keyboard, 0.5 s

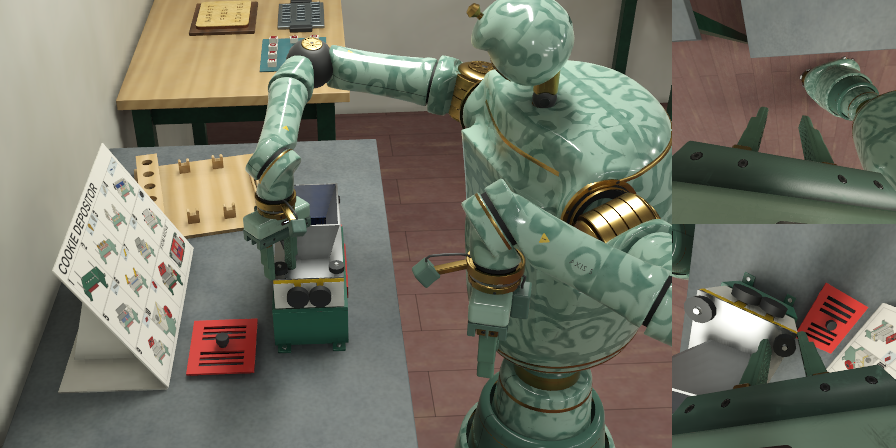R -122 959 1298, -1 100 0, -75 0 -66, 36. L 175 798 882, 1 100 0, 25 0 97, 42. Base. Camera 1125, -1 56 83, 100 2 0

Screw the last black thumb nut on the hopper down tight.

R> q58
